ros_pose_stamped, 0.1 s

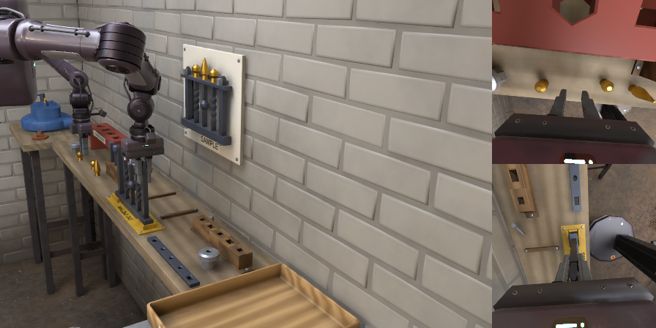R 399 -145 970, 0 1 -100, -99 -16 0, 14. L 282 501 879, -1 0 -100, 18 -98 0, 29. Base. Camera 159 -1477 1458, 37 88 -31, 93 -38 3
right_pose: {position: {x: 0.3993, y: -0.1451, z: 0.9700}, orientation: {x: -0.763, y: 0.647, z: 0.004, w: 0.003}}
right_gripper: {position: 0.0139}
left_pose: {position: {x: 0.2818, y: 0.5006, z: 0.8790}, orientation: {x: 0.996, y: 0.092, z: -0.003, w: 0.000}}
left_gripper: {position: 0.0289}
base: {forward: 0.0000, left: 0.0000, turn_left: 0.000}

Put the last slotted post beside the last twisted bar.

right_pose: {position: {x: 0.3993, y: -0.1450, z: 0.9640}, orientation: {x: -0.763, y: 0.646, z: 0.004, w: 0.003}}
right_gripper: {position: 0.0006}
left_pose: {position: {x: 0.2816, y: 0.5005, z: 0.8790}, orientation: {x: 0.996, y: 0.092, z: -0.003, w: 0.000}}
base: {forward: -0.0001, left: 0.0000, turn_left: 0.000}
